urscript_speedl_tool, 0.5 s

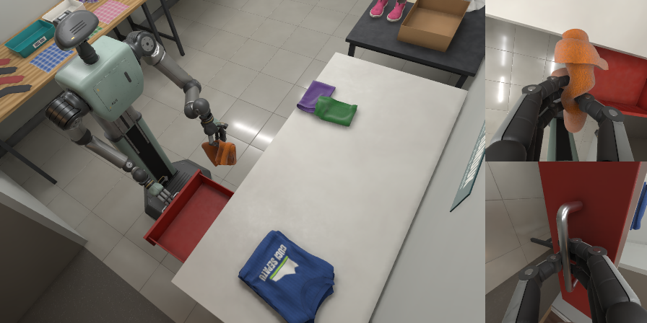R -625 1562 739, 66 55 -52, 46 -83 -31, 0, tips 0 -5 143, 23 -3 144, 0 6 148, -23 0 145. L -297 1273 926, 17 97 -18, -44 -9 -90, 11, tips 0 19 144, 23 -2 145, 0 -10 146, -23 -2 146. Base. Camera 2266, -12 84 53, 99 14 0

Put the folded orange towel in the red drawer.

speedl(in_tool([-0.001, -0.015, -0.020, -0.01, 0.01, 0.00]), a=5) # right
rq_move(255) # right
set_thumb([0.000, 0.000, 0.000]) # right
set_index([0.000, 0.000, 0.000]) # right
set_middle([0.000, 0.000, 0.000]) # right
set_ring([0.000, 0.000, 0.000]) # right
speedl(in_tool([0.000, 0.000, 0.000, 0.00, 0.00, 0.00]), a=5) # left
rq_move(255) # left
set_thumb([0.000, 0.000, 0.000]) # left
set_index([0.000, 0.000, 0.000]) # left
set_middle([0.000, 0.000, 0.000]) # left
set_ring([0.000, 0.000, 0.000]) # left
set_base([0.000, 0.000, 0.000])
